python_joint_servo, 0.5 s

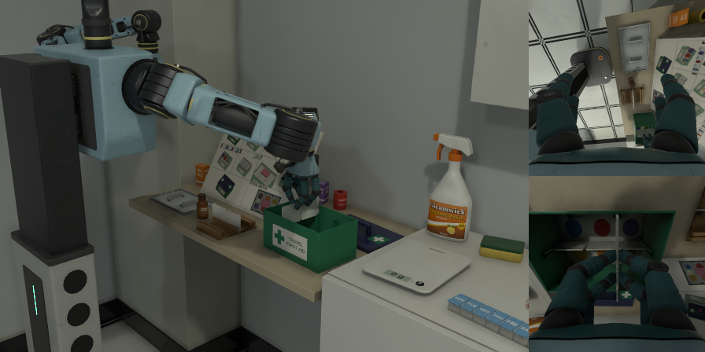R joints 58 62 -71 106 -106 84 136, 447 -274 130, 0 2 -100, 6 100 2, 0, tips 19 -5 130, 19 6 131, -19 6 130, -19 -5 130. L joints 110 73 -87 132 -71 102 52, 338 241 352, 0 0 -100, 98 -18 0, 112, tips 19 66 131, 19 -66 131, -19 -66 131, -19 66 131. Torso joints 774. Base. Camera -615 -1256 669, 65 69 -31, 73 -69 0
right.servo_j([1.004, 1.075, -1.235, 1.856, -1.857, 1.468, 2.378])
right.gripper.move(0.000)
right.move_thumb(0.019, -0.005, 0.130)
right.move_index(0.019, 0.006, 0.131)
right.move_middle(-0.019, 0.006, 0.130)
right.move_ring(-0.019, -0.005, 0.130)
left.servo_j([1.916, 1.268, -1.514, 2.309, -1.232, 1.777, 0.903])
left.gripper.move(0.112)
left.move_thumb(0.019, 0.066, 0.131)
left.move_index(0.019, -0.066, 0.131)
left.move_middle(-0.019, -0.066, 0.131)
left.move_ring(-0.019, 0.066, 0.131)
torso.move(0.774)
base.move(0.000, 0.000, 0.000)

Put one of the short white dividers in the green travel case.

right.servo_j([0.961, 1.054, -1.261, 1.817, -1.900, 1.409, 2.370])
right.move_thumb(0.019, 0.022, 0.113)
right.move_index(0.019, -0.034, 0.095)
right.move_middle(-0.019, -0.032, 0.096)
right.move_ring(-0.019, 0.032, 0.097)
